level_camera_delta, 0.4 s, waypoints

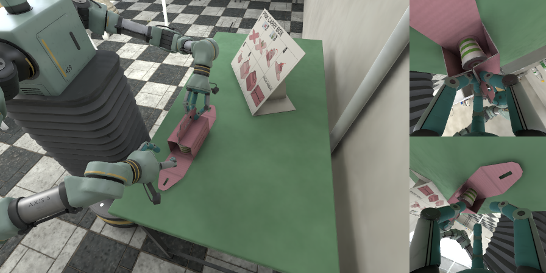R -162 533 362, 25 70 67, -97 17 19, 51, tips 0 -34 146, 29 17 146, -29 17 146. L -75 545 563, -25 71 -66, 94 0 -35, 0, tips 0 11 145, 1 -3 143, -8 -3 143. Base. Camera 1438, -4 76 64, 100 6 0

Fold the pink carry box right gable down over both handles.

R481543447483482483501t500500501i500500501m500501501 L499507499499500500524t500477485i476516476m525514479 B500500501
